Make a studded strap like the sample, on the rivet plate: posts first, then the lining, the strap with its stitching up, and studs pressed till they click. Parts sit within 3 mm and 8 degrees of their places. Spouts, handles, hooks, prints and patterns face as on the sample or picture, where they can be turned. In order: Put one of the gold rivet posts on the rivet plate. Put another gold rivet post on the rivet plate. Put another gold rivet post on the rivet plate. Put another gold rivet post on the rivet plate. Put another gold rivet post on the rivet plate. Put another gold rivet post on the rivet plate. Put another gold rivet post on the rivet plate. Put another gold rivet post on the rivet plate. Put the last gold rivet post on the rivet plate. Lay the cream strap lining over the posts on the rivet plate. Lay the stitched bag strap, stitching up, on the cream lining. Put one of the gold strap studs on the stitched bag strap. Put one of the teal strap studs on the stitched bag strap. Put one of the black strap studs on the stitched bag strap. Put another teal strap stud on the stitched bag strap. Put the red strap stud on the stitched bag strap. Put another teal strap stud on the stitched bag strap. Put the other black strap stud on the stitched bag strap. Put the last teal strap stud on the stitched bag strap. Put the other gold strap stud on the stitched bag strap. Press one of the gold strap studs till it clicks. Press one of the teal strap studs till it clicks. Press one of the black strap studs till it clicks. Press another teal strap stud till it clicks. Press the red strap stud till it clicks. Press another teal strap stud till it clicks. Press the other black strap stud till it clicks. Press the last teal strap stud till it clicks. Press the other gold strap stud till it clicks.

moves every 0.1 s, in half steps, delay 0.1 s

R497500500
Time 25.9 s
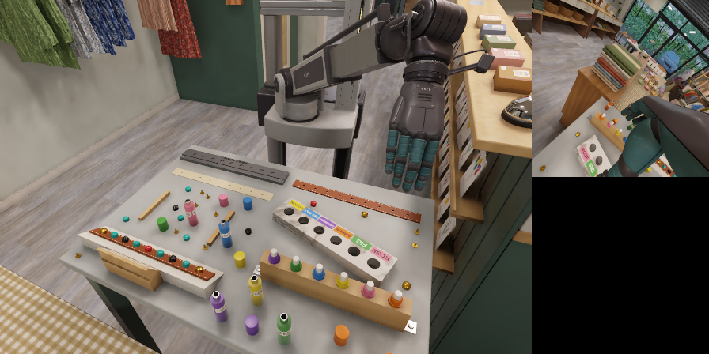C538 R561579354499600500466500406093t515490622i521603619m504605623r487605619l472601598e562541403

Rm500499500
Ri498500500m500485501r500493502l500498501
Ri496500500m500461494r500464501l501481507
Ri495500500m501442477r501442485l504457503
Rm502448466r503438464l509439482
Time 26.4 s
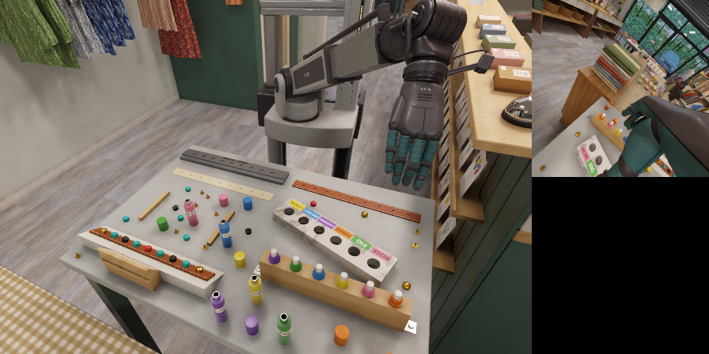C538 R561579354499600500466500406086t515490622i519603619m504579622r487584623l472591603e562541403

Rm502470470r504461461l509451468
Ri499500500m501489483r503483471
Rm501497493r501496487l503492484
Rl502498494
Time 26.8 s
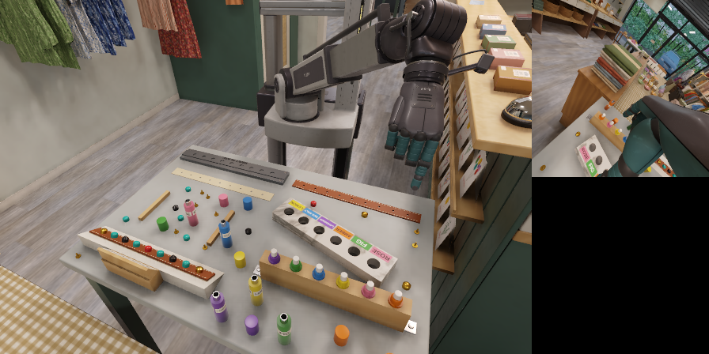C538 R561579354499600500466500406065t515490622i516603619m506537589r491532582l480534575e562541403

Rr500499498 B500497500
Rl501500498 B499490500
Rr500500499 B498480500
Rr500500499 B497470500
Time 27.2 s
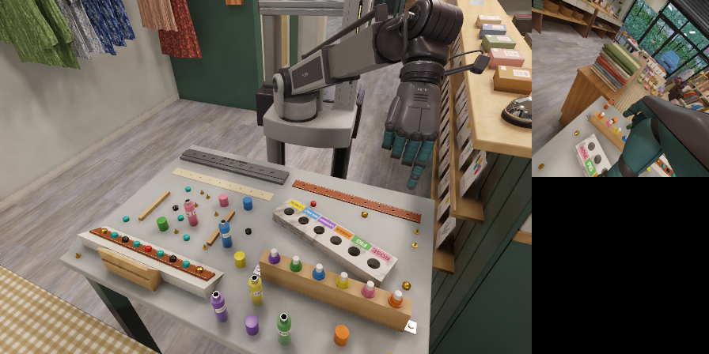C538 R559579355499600500466500406065t515490622i516603619m506537587r491531579l481532571e560541404

B497461500
R496498499 B496453500
B495446500
B495441500
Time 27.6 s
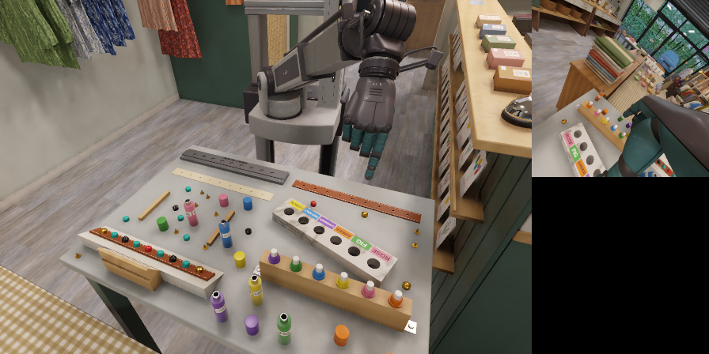C538 R542579362499600500466500406065t515490622i516603619m506537587r491531578l481532571e545541411

B495436500
B495433499
B494432499
B494433500
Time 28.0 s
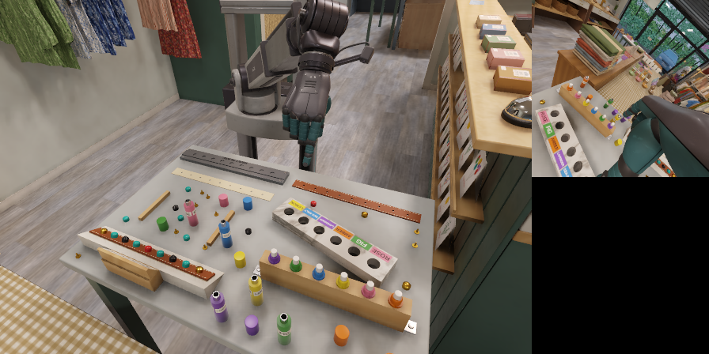C538 R516579374499600500466500406065t515490622i516603619m506537587r491531578l481532571e520541422

B494436500
B495439500
B496444500
B496450500
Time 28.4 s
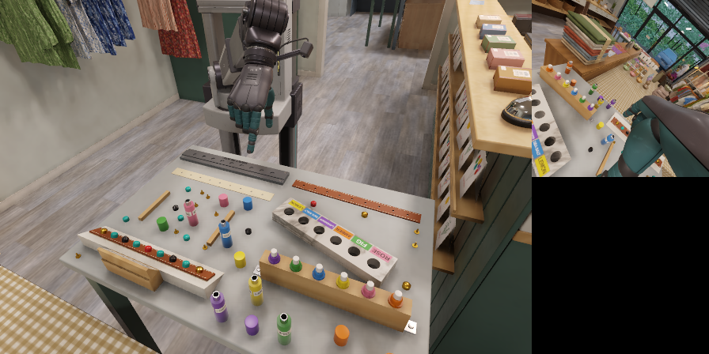C538 R491579386499600500466500406065t515490622i516603619m506537587r491531578l481532571e494541434

B496458500
B497466500
B498476500
B499487500
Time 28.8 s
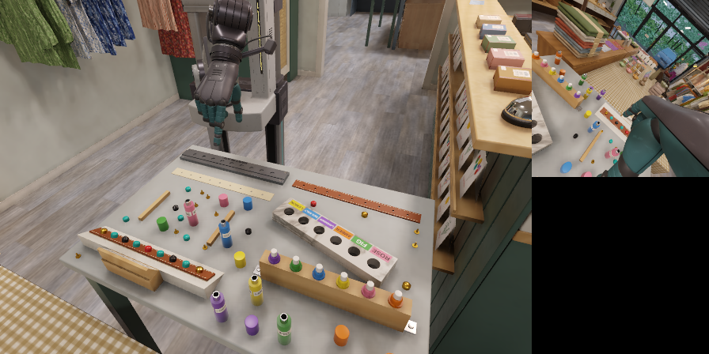C538 R475579393500600500466500406065t515490622i516603619m506537587r491531578l481532571e477541442

hold
hold
hold
hold
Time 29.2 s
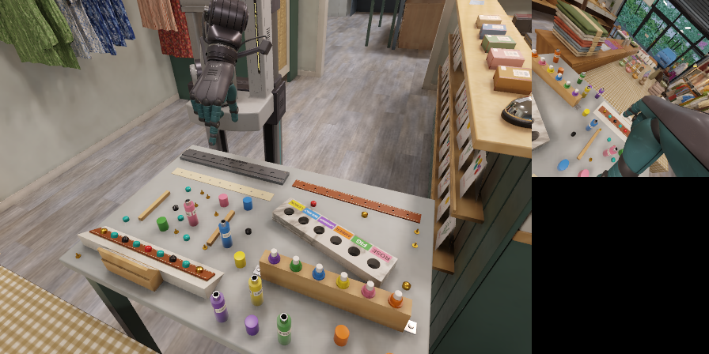C538 R474579394499600500466500406065t515490622i516603619m506537587r491531578l481532571e474541443

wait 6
R496500499
hold
hold
hold
R479506497500496500500t500504500i500497501
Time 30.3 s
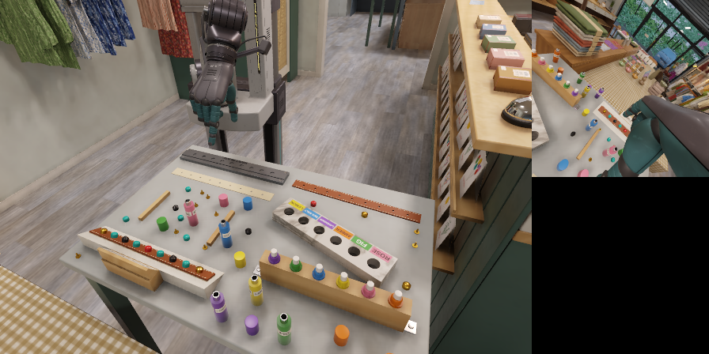C538 R473579394499600500466500406065t515490622i516603619m506537587r491531578l481532571e474541443

R459512492500490500500t500507500i500494502
R441520490500484500500t500510500i500491503
R429526486500478500500t500511500i499490503
R413530486501472499500t500510496i499490497
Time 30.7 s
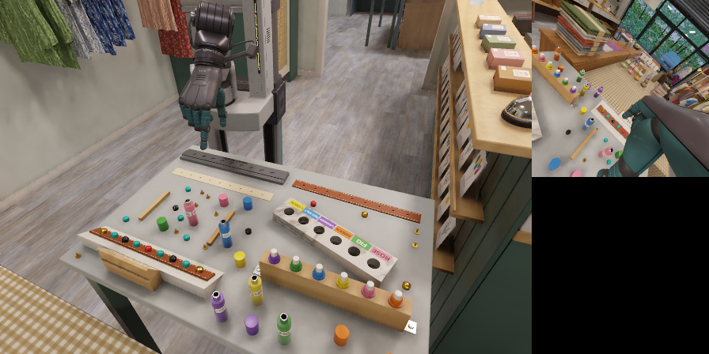C538 R466582392499600500473500404055t515497622i516598620m506537587r491531578l481532571e466543442

R403534485500470497500t500511489i500489491
R397536482499468499500t500510487i501490485
R399536481500468500500t501509488i502490486
R396536478500468500500t501509493i501490492
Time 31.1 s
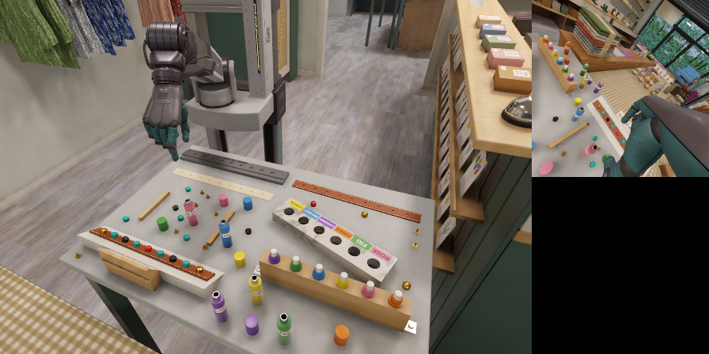C538 R446589389500600500495500400034t515511613i515583614m506537587r491531578l481532571e443550440

R398536475500466500500t501509495i501490497
R402534468500466500500t501510497i501490499
R402534462500468500500t501511498i501490499
R403534458500468500500t501511499i501495499
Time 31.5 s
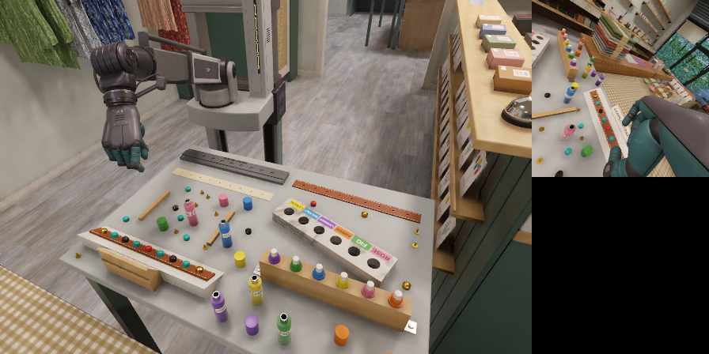C538 R424597384500600500521500402017t517522605i517571606m507536587r491531578l481532571e419556433

R404534454500468500500i501495499
R403534452499468499500t500498499i501496498r500500499l501500499
R406534455499468499500t501506495i503486493m500499497r500499496l501500497
R412532457500470500500t500497500i500499500m499500500r500500499l501500500
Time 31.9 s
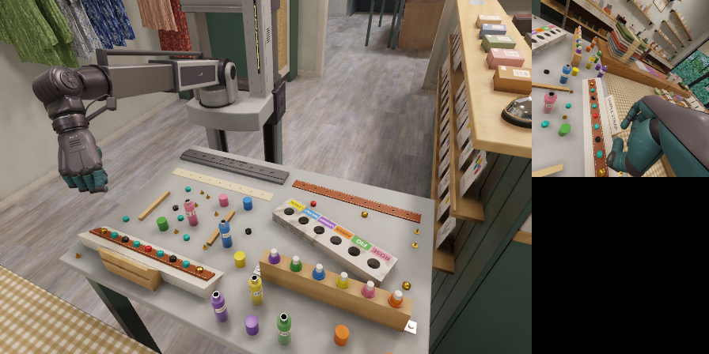C538 R403605374500600500544500410004t518531604i518564604m507536587r491531578l481532571e395562420

R422530461499472501500t500501501m500500501r500500501
R436528469499478501500t499499503
R451526477500486500500t500501501
R475524488500492500500
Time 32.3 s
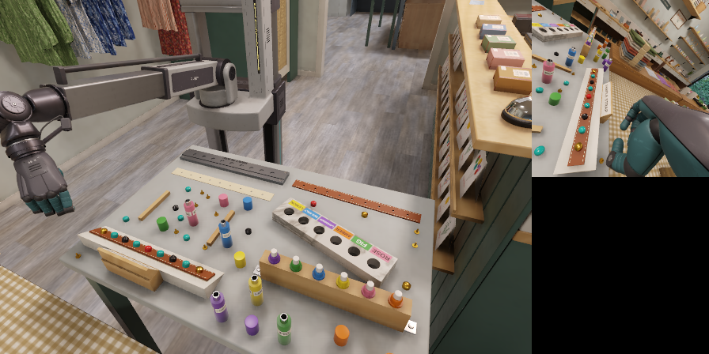C538 R386611366500600500562500422003t518532604i519562604m506536587r491531578l482532570e376568408

R490522496
hold
R500502500
hold
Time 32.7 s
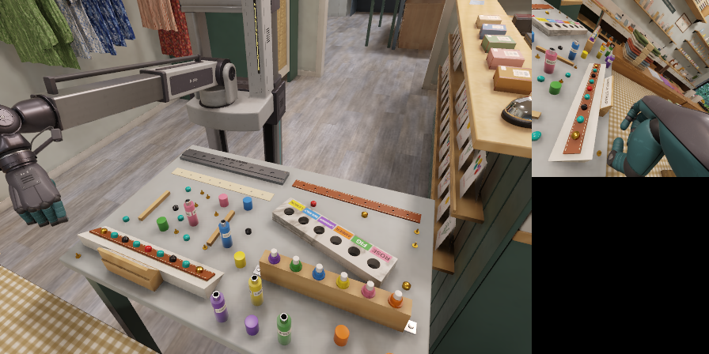C538 R383616364500600500565500424002t518532604i518563604m507536587r491531578l482532570e372571406

hold
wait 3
R500498503
hold
hold
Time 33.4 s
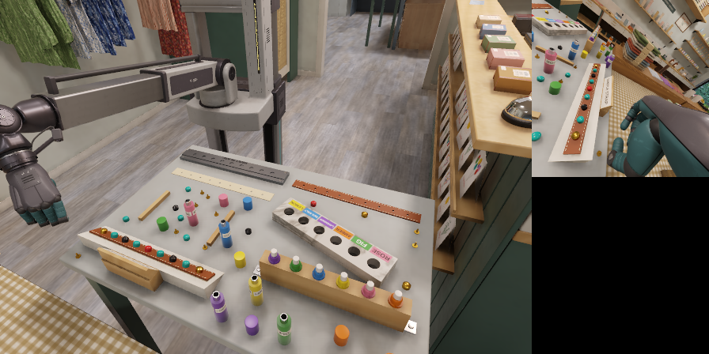C538 R383616364500600500565500424002t518532604i518563604m507536587r491531578l482532570e372571406

R499500499
hold
hold
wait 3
R496514499
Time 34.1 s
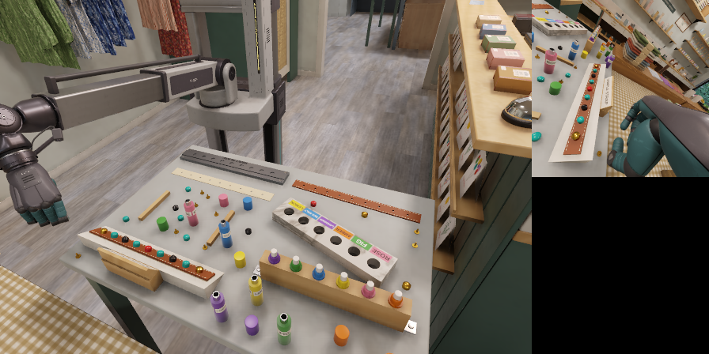C538 R383616364500600500565500424002t518532604i518563604m507536587r491531578l482532570e373571406

R493528496499502501500
R491542492496502504500
R491552492495502506500
R490556491496502504500
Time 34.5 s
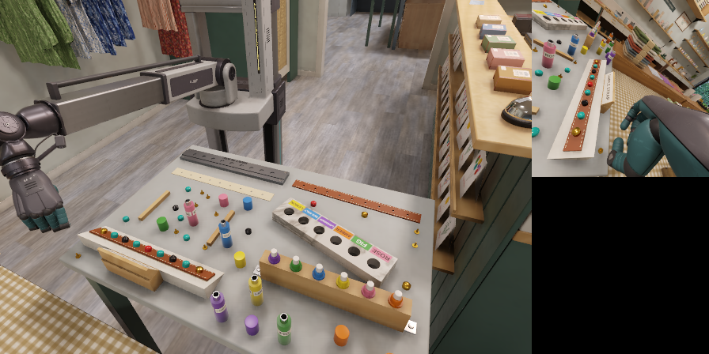C538 R382621363498600499564500423002t518532604i518563604m507536587r491531578l482532570e372576406

R490558491496504504500
R491548492496504504500
R491540495496502504500
R494528497
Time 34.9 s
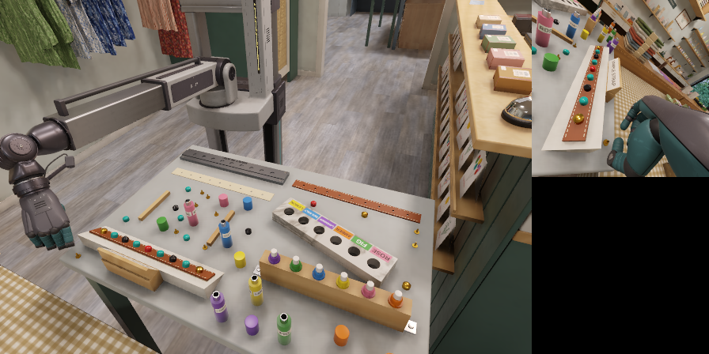C538 R380633361495600496562500422002t518532604i518563604m507536587r491531578l482532570e373586406

R496516499
R499506499
hold
hold
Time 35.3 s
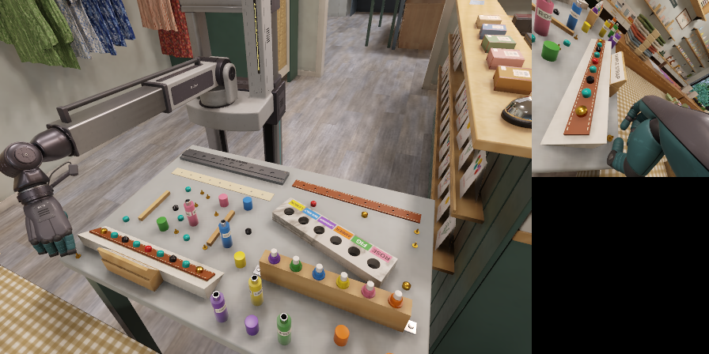C538 R379637361494600495562500422002t518532604i518563604m507536587r491531578l482532570e372590406

hold
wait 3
R499514499500500503500
R500526497
R500530497500500500500
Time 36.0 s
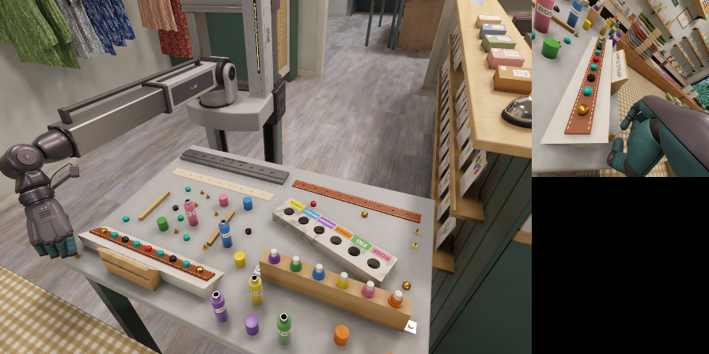C538 R379640361493600495562501422002t518532604i518563604m507536587r491531578l482532570e373591406

R501528499
R500522500
R500516500
R497508500
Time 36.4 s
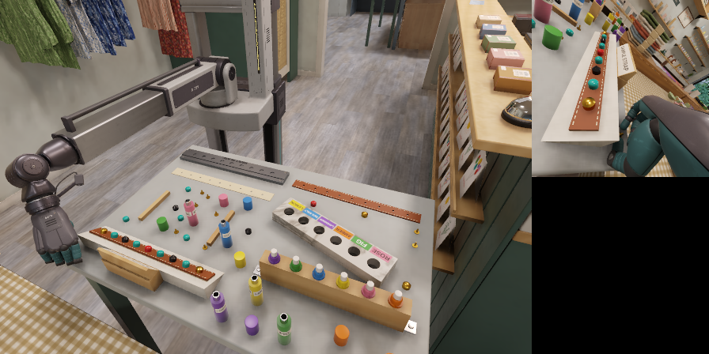C538 R379645360493600495562500422002t518532604i518563604m507536587r491531578l482532570e373596405

R497506500
Ri500501502
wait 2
Rt500504500i500498501
Rt500505500i500496500
hold
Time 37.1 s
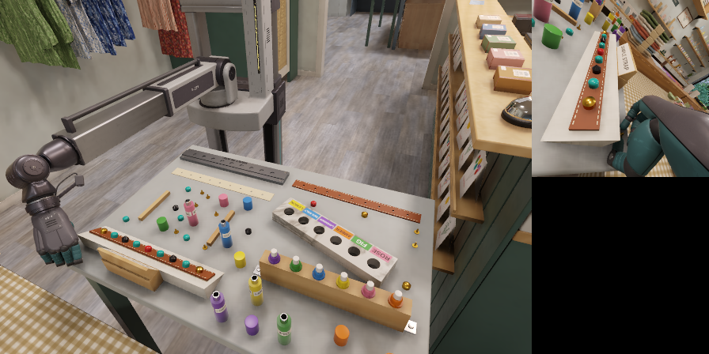C538 R379645360493600495562500422000t518534604i519562604m507536587r491531578l482532570e373597405

Rt500503500i500496500
Ri501496500
Rt500500501i500501501
Rt500499499i500499500m500500498r500500498l501500499
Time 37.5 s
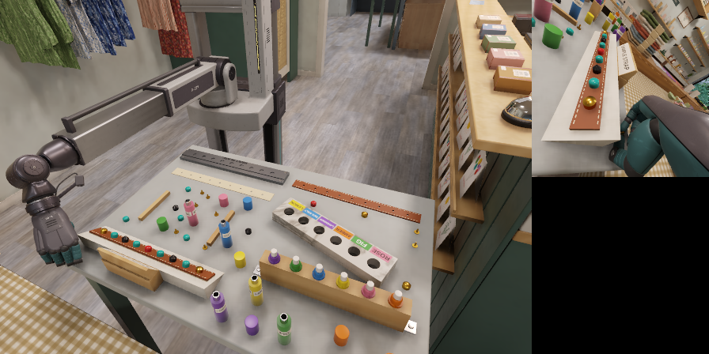C538 R379645360493600495562500422000t518537604i519557603m507536587r491531578l482532570e373597405

Rt500501498i500498499m500498496r500499496l501499497
Rm500498496l502499496
Rt500503499i500497499m500498496r500499496l502499496
Rm500498496r500499496l502499496
Rm500498496r500499496l501499496
